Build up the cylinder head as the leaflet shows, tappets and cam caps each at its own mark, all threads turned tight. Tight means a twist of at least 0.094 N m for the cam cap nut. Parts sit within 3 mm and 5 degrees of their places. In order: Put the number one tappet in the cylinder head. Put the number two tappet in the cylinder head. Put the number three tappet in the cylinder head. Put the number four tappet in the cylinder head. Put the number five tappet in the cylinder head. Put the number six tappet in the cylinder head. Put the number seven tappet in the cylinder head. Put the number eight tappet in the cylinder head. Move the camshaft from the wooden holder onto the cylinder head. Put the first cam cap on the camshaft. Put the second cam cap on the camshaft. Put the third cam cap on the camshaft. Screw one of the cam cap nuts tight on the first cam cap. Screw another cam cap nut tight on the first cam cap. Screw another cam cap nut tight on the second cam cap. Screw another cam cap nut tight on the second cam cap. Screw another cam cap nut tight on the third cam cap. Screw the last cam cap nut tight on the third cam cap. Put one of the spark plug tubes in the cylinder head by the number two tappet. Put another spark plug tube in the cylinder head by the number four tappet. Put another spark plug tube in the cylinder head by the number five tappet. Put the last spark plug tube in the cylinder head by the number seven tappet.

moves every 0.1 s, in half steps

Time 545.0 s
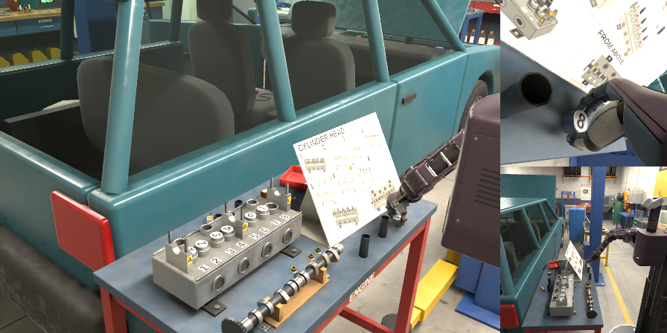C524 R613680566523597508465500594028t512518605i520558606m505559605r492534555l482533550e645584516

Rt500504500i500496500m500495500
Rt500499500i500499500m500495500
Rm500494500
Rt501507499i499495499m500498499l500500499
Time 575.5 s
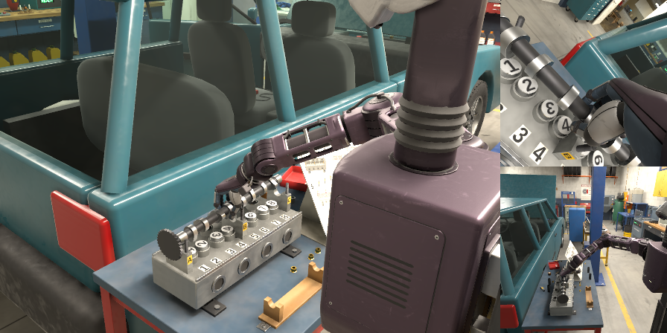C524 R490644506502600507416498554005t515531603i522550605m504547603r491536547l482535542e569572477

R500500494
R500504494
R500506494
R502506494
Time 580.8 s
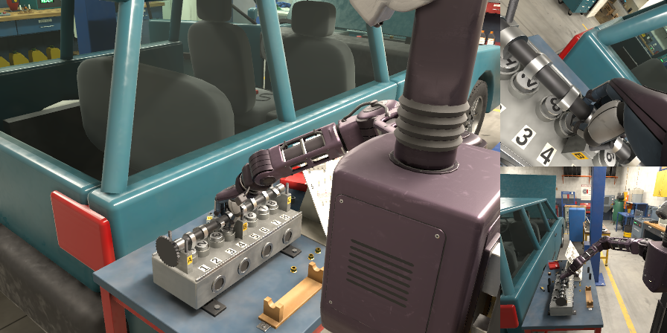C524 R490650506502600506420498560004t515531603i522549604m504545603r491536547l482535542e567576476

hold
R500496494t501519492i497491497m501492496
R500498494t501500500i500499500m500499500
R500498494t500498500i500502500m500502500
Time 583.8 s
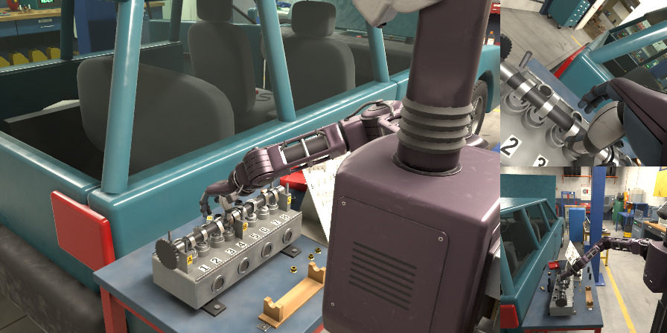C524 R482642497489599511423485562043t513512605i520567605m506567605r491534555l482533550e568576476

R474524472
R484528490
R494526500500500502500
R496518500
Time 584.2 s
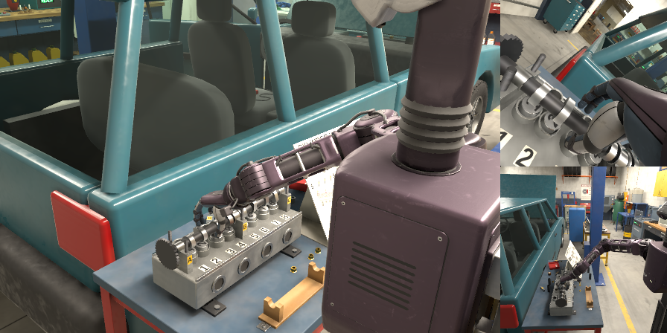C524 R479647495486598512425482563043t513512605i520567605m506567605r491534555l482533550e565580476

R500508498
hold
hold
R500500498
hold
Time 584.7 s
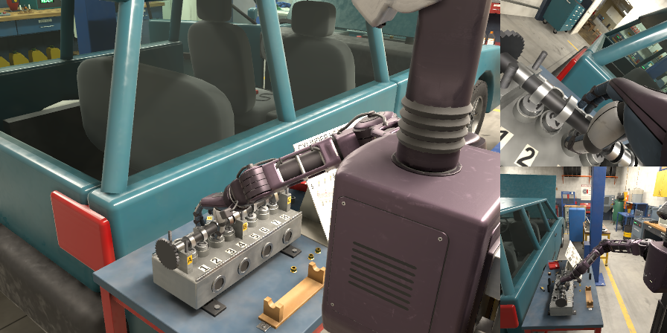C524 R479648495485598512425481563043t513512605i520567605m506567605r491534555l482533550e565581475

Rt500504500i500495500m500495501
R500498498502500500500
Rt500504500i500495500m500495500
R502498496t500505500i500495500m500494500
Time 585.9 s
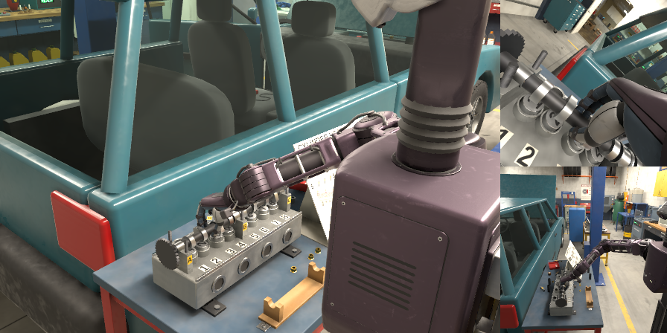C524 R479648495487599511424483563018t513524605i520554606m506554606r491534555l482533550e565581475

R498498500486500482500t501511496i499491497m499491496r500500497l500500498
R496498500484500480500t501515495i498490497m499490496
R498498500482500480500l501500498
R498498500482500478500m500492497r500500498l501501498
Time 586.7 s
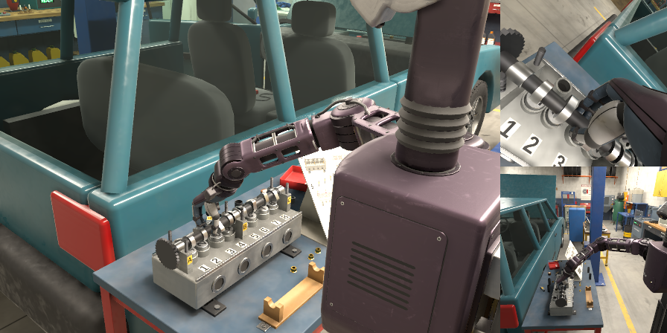C524 R478648495512599491424515563016t513524604i519552605m506552605r492534551l482534546e553575475

R500496496498502498500
hold
Rr500501498l500501498
R500498496498500498500
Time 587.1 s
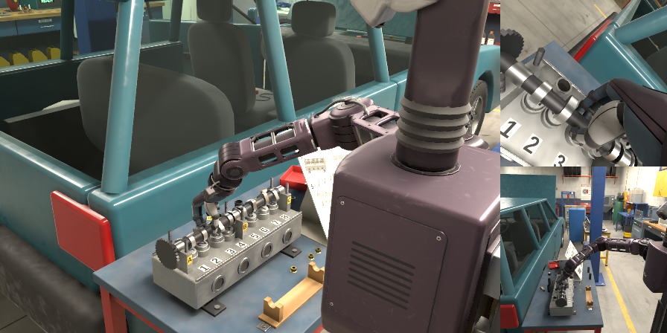C524 R478648495513599490425516564016t513524604i519552605m506552605r492534548l482535544e553575475

R500496496494500494500
R500496496488500488500
R500496498486500484500
R500496496486500484500r500501499e466494493
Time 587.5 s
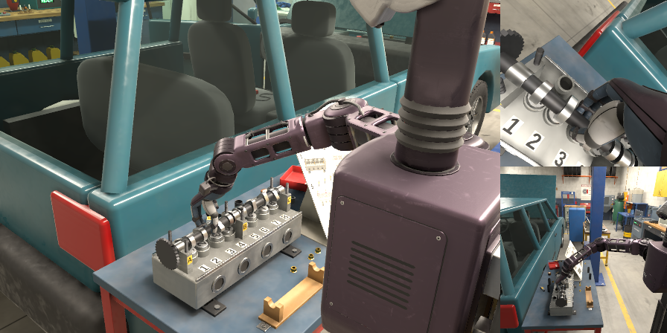C524 R478648495521596483426527562016t513525604i519553605m506553605r492535548l482535543e549575474

R500496496
R500496496496500496500
hold
hold
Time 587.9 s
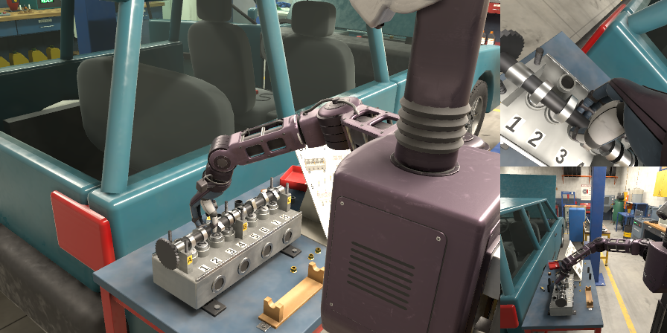C524 R478648495524595480427531561016t512525604i519553606m506553606r492536547l482535543e546574474

hold
R502494494506500504500
R502494494510500510500
R502494494510500510500
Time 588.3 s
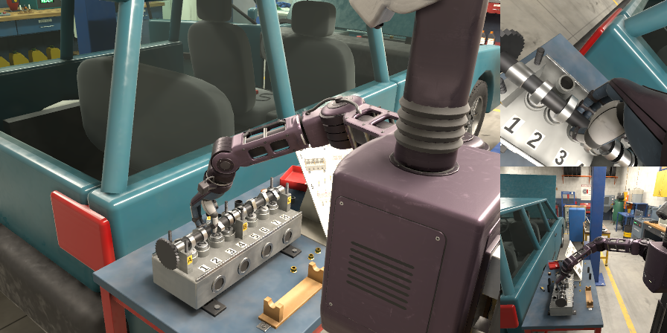C524 R479648495520597483426526562016t512525604i519553606m506553606r492536547l482535543e548574474

hold
hold
R500494496
hold
R502494496504500504500
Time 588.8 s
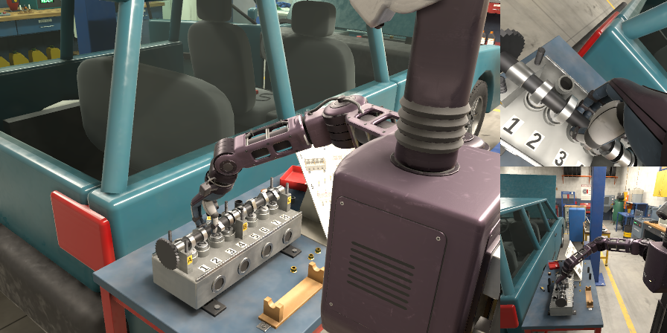C524 R479648495519597485426525562016t512525604i519553606m506553606r492536547l482535543e549573474

R502494496508500510500
R502492494510500512500
hold
hold
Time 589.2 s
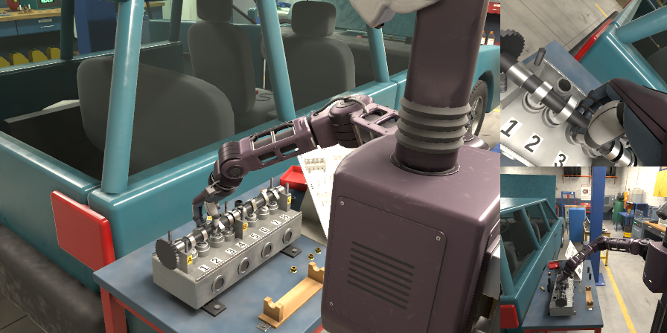C524 R479648495513598489425517563016t513525604i519554606m506554606r492536547l482535543e552573475

hold
R500494496502500502500t501510498i500492498m499492497
Rt500503499i500497499m500497499
Rt500499500i500501500m500501500
R500494496t500497500i499503500m500503500
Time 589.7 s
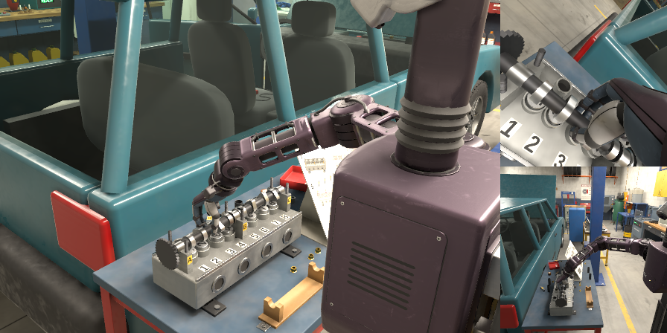C524 R479648495512599490424516563018t512524604i520555606m506555607r492536547l482535543e553573475

Rt500495500i499505500m500505500
Rt500488500i500513499m500513498r500500503l500500501
Rt500491500i500510499m500510499r500499503l500498505
Ri501506499m500506499r500498506l500499503
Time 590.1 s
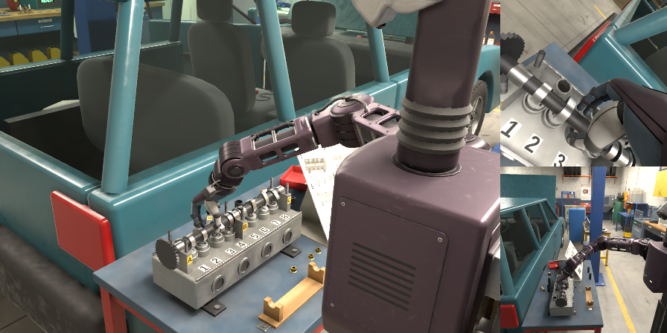C524 R479647495512599490424516563038t512515604i519565605m506565605r492535549l482534544e553573475

Rr500500504l501498503
Rr500500503l501499502
Rr500500502l501499502
Rt500488500i500511500m500511500r500499502
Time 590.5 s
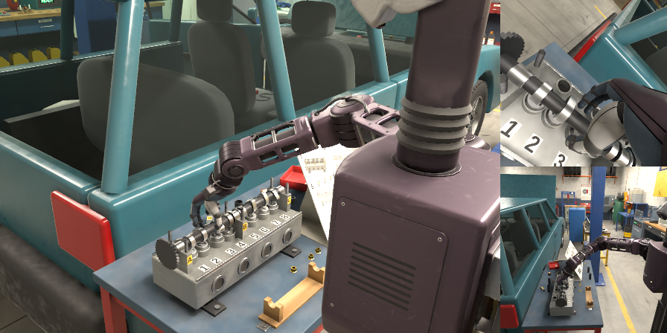C524 R479647495512599490424516563040t512513604i520566605m506566605r492534553l482532548e553573475

Rt500480500i500520500m500520500r500500502l500500501
Rl500500501
Rr500500501
Rl500500501
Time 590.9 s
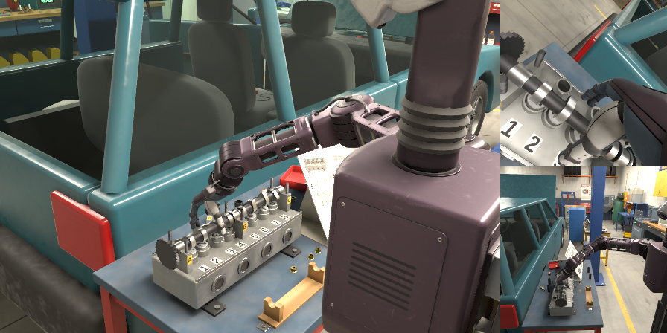C524 R479647495512599490424516563079t512494604i520585605m506585605r492534555l482532549e553573475

hold
R502482496
R504452494
R514422488500498502500
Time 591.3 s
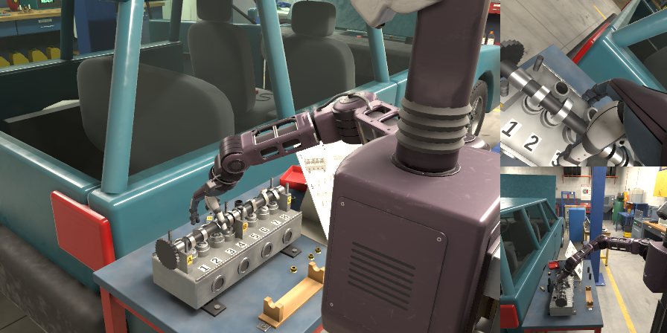C524 R479644495512599490424516563080t512493604i520586605m506586605r492534556l482532550e554572476

R532402479500496502500e556448511
R557406465496490504500e582452507
R579422451494482508500e610462502
R595442442492476510500
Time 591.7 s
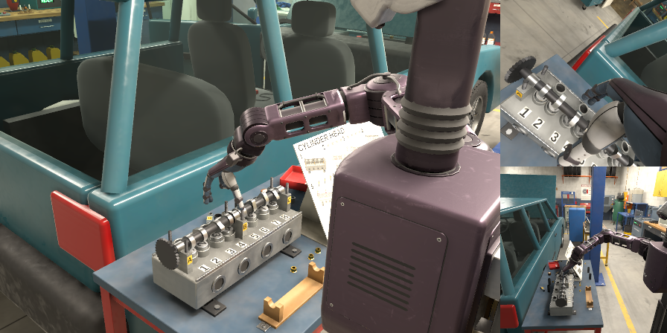C524 R490626488509599489419514557080t512493604i520586605m506586605r492534556l482532550e568563477

R603460434490476510500
R605466434490476510500
R605470432490476510500
R607470432492476510500
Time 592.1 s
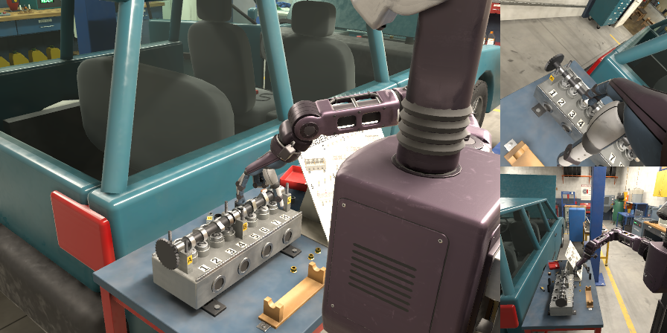C524 R510619476504599484410511543080t512493604i520586605m506586605r492534556l482532550e593563473

R605470434492476510500
R605470434490476510500
R603470434490476510500
R595472438490478510500
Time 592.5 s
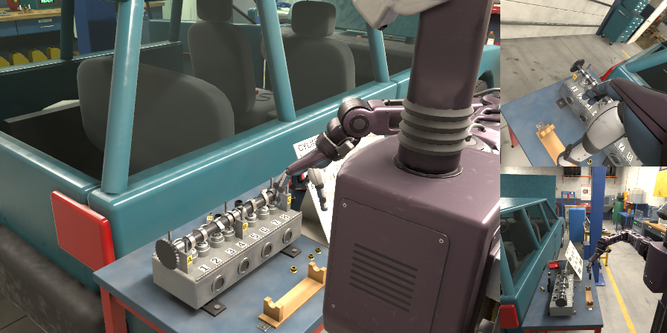C524 R530613464500598480404506528080t512493604i520586605m506586605r492534556l482532550e616566461

R579478449494482508500
R553486465494488504500
R526494482496494502500
hold
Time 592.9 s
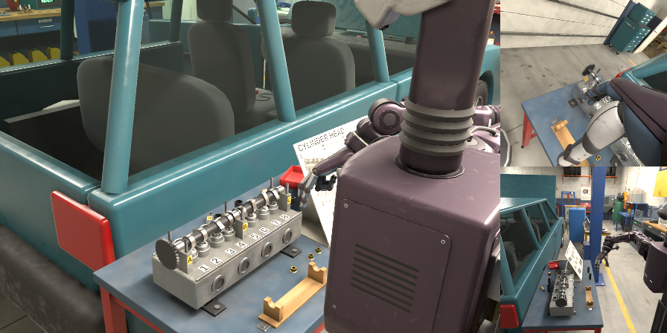C524 R539611458498597477402503522080t512493604i520586605m506586605r492534556l482532550e627568450

hold
hold
hold
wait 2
R496500500
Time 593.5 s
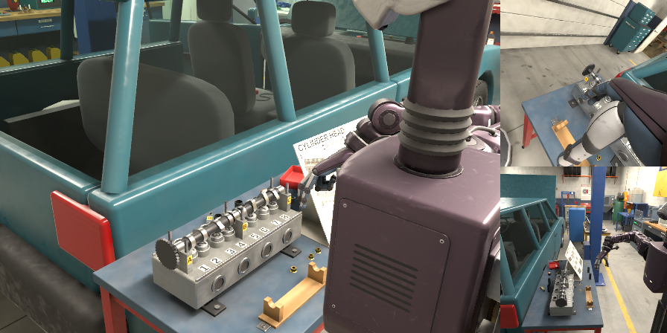C524 R539611459498597476402504522080t512493604i520586605m506586605r492534556l482532550e627568450

hold
hold
hold
B500499500
B501495502
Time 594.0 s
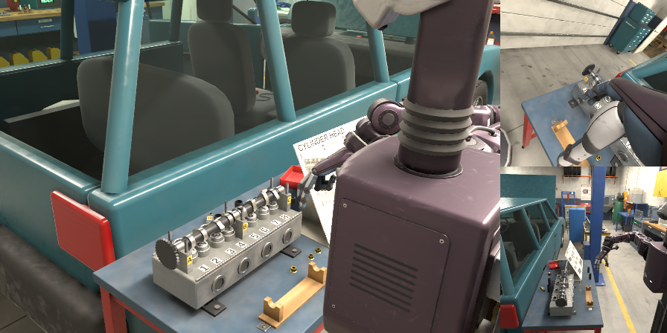C524 R539611459498597476402504522080t512493604i520586605m506586605r492534556l482532550e627568450

B502488506
B503479511
B504470515
B506461518
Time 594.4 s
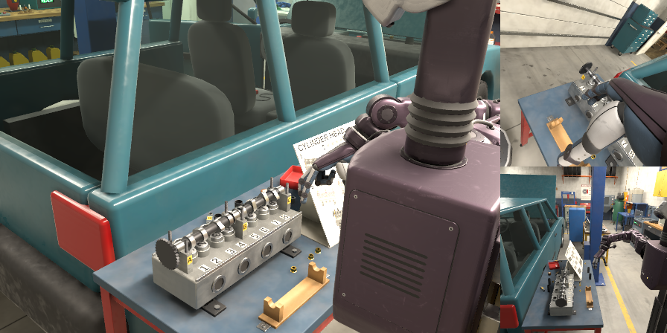C524 R541611466499597476402504518080t512493604i520586605m506586605r492534556l482532550e629568458

B507455521
B508450524
B509446527
B509443528
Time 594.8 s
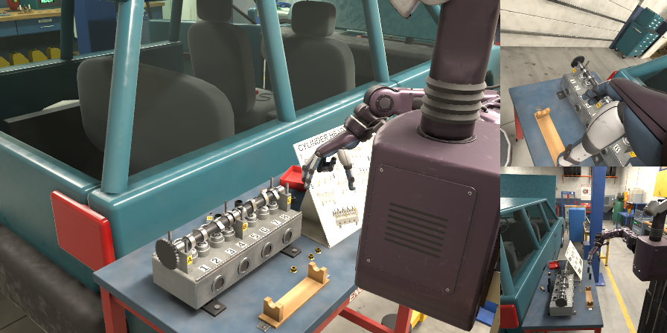C524 R544611481500597476401504513080t512493604i520586605m506586605r492534556l482532550e632568480

B510441530
B510441529
B509443528
B509445527
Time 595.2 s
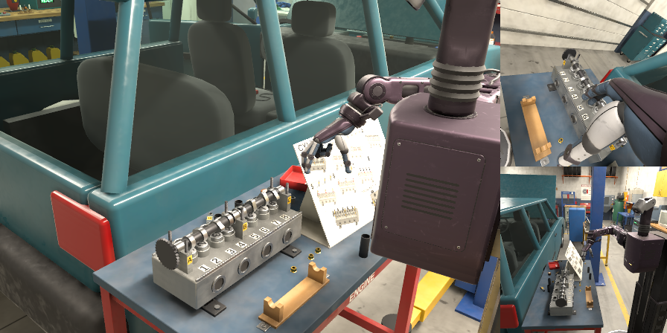C524 R546611504503597476400504503080t512493604i520586605m506586605r492534556l482532550e634568508

B508449525
B507454522
B506461519
B505469516
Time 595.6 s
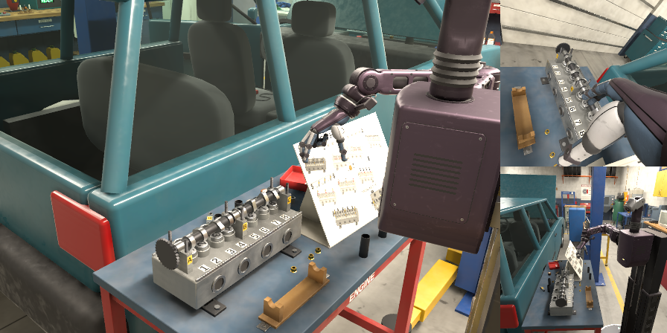C524 R546611519504597477400504497080t512493604i520586605m506586605r492534556l482532550e634568529

B504478511
B502486507
hold
B501494503
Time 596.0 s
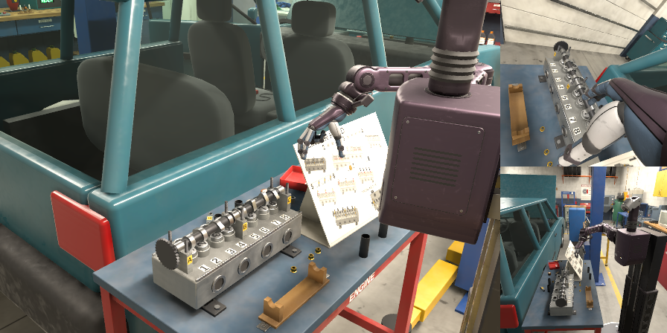C524 R546611523505597477400504495080t512493604i520586605m506586605r492534556l482532550e633568537

B502488505
B504479509
B506471513
B509463517
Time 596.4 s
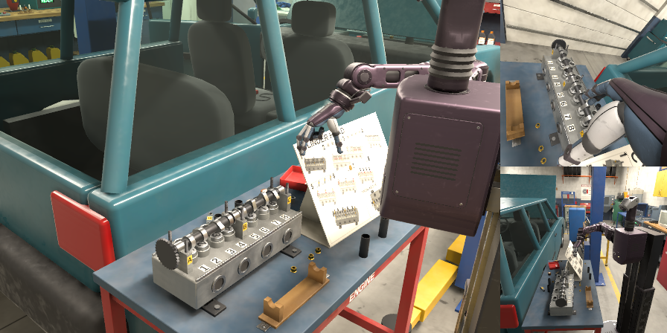C524 R545611530505597477400504492080t512493604i520586605m506586605r492534556l482532550e633568545

B510456519
B511451521
B512447524
B513444525
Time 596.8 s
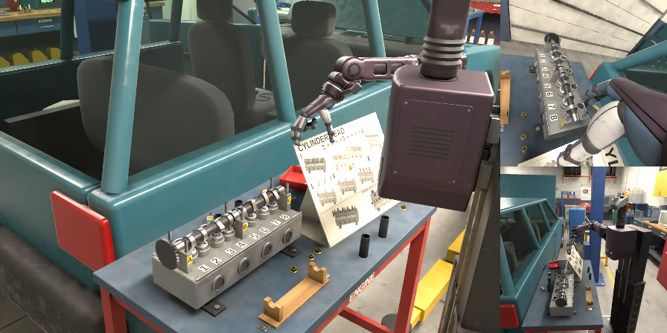C524 R544611545506597477401504487080t512493604i520586605m506586605r492534556l482532550e629568567

B513442526
B514440527
B514441527
B514442525
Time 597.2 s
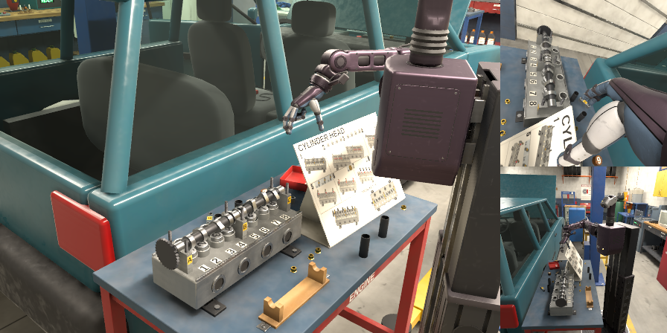C524 R539611569508597478402504479080t512493604i520586605m506586605r492534556l482532550e623568595

B513445524
B512448523
B510453521
B509458519
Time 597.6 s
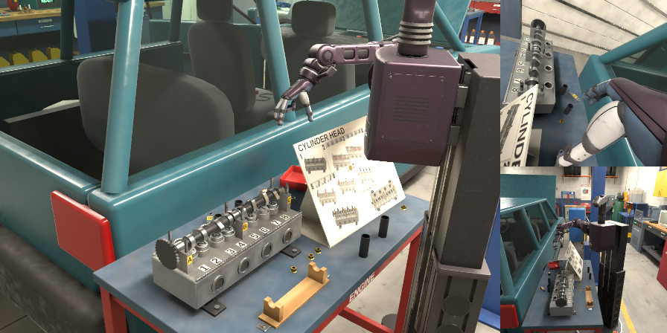C524 R535611585510597478404504473080t512493604i520586605m506586605r492534556l482532550e617568618

B508465516
B506472513
B504480509
B503488505
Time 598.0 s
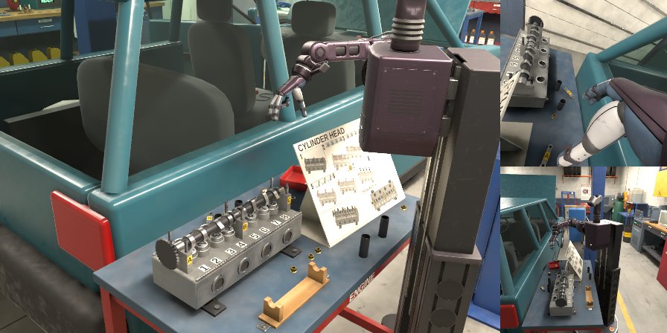C524 R531611596511597479405504469080t512493604i520586605m506586605r492534556l482532550e612568632

hold
hold
hold
hold
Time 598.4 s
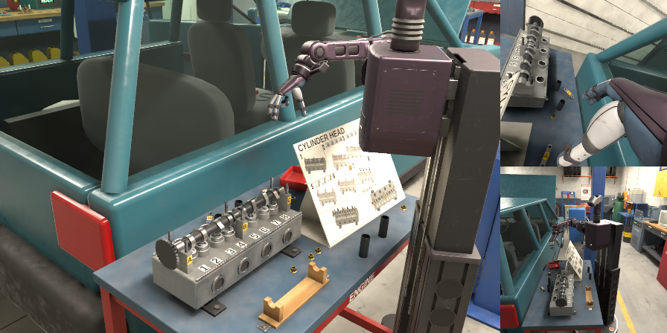C524 R531611595511597479405504469080t512493604i520586605m506586605r492534556l482532550e611568633

hold
hold
hold
hold
R500530498500498500500
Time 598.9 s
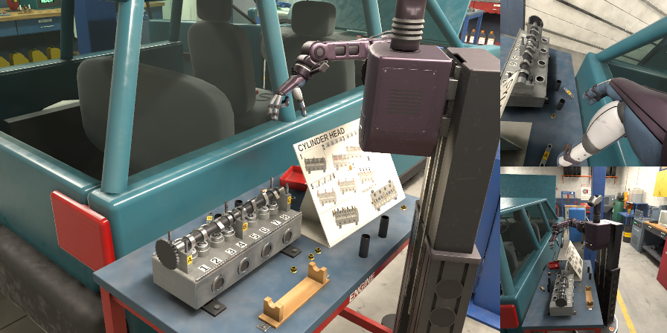C524 R531611596511597479405504469080t512493604i520586605m506586605r492534556l482532550e612568633

R500562500498496500500
R500598500496494500500
R498612500496492500500
R500622500496490500500
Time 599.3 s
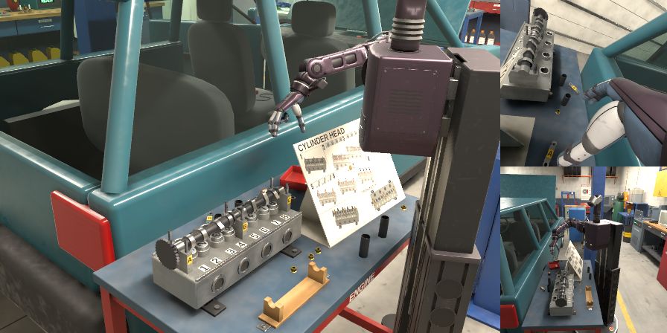C524 R531627596512597477406503466080t512493604i520586605m506586605r492534556l482532550e609568634

R500622500496490500500
R500624500496492500500
R500622500496492502500
R500624500496490502500
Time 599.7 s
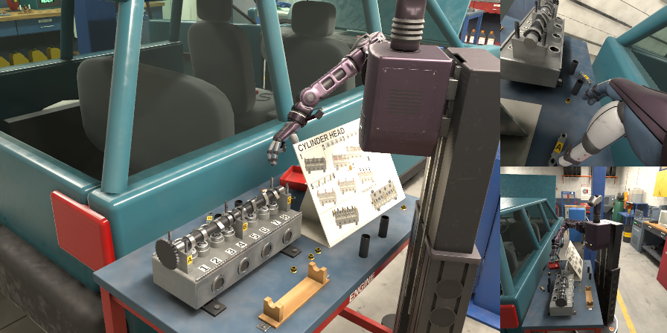C524 R532650596513596474409502459080t512493604i520586605m506586605r492534556l482532550e597569636

R500620502496492502500
R500606502498494500500
R500584500
R500548498500498502500
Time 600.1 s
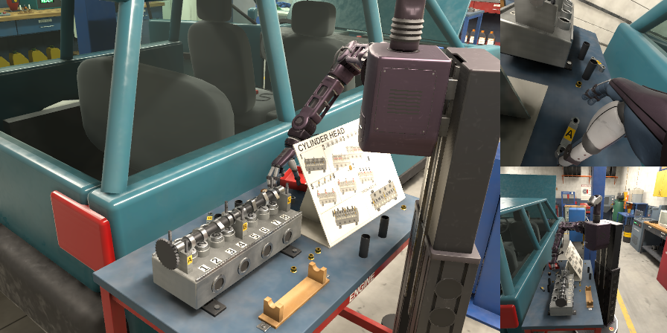C524 R532671596514595472410501456080t512493604i520586605m506586605r492534556l482532550e583578636

R500518498
hold
hold
hold
hold
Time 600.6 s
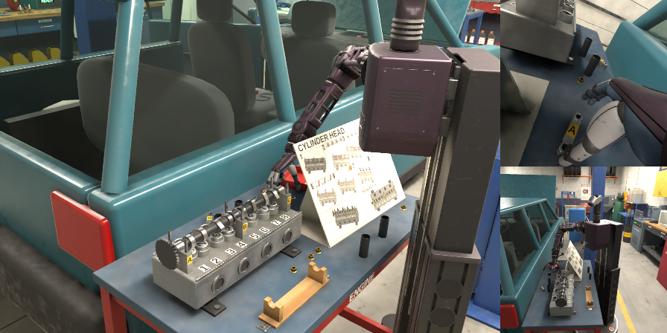C524 R532673596514595472411500455080t512493604i520586605m506586605r492534556l482532550e583580636

hold
hold
R500496496
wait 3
R498520498500498498500
